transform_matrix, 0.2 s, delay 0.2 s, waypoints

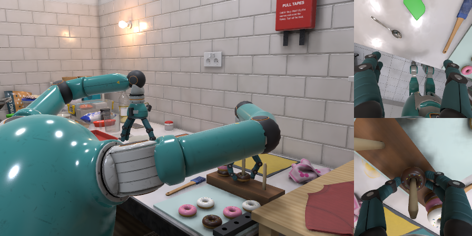R 637 -249 833, 1 1 -100, -58 82 0, 47, tips 0 -32 145, 12 32 146, -12 32 147. L 509 134 940, 0 0 -100, 0 -100 0, 126, tips 0 75 145, 12 -74 147, -12 -74 147. Base. Camera -360 -654 1246, 81 56 -19, 57 -82 -2
right matrix: -0.817 -0.576 0.009 0.637 -0.576 0.817 0.011 -0.249 -0.014 0.004 -1.000 0.833; gripper: 0.047; thumb: 0.000 -0.032 0.145; index: 0.012 0.032 0.146; middle: -0.012 0.032 0.147
left matrix: 1.000 0.000 0.000 0.509 0.000 -1.000 0.000 0.134 0.000 0.000 -1.000 0.940; gripper: 0.126; thumb: 0.000 0.075 0.145; index: 0.012 -0.074 0.147; middle: -0.012 -0.074 0.147
base: 0.000 0.000 0.000

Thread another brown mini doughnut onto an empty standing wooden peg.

right matrix: -0.817 -0.576 0.009 0.637 -0.576 0.817 0.012 -0.249 -0.014 0.004 -1.000 0.827; gripper: 0.033; thumb: 0.000 -0.029 0.145; index: 0.012 0.030 0.146; middle: -0.012 0.030 0.146
